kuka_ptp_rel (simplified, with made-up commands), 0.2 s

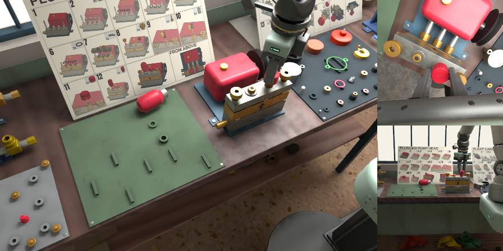R joints 44 12 -26 126 8 43 162, 187 -356 143, 0 0 -100, -84 -55 0, 31. Torso joints 532. Camera 587 5 621, -28 -53 -80, -89 45 1

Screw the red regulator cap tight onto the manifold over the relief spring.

PTP_REL {A1 0.50, A2 -0.04, A3 0.54, A4 -0.01, A5 -0.17, A6 0.00, A7 -3.27}
GRIP(20.7)
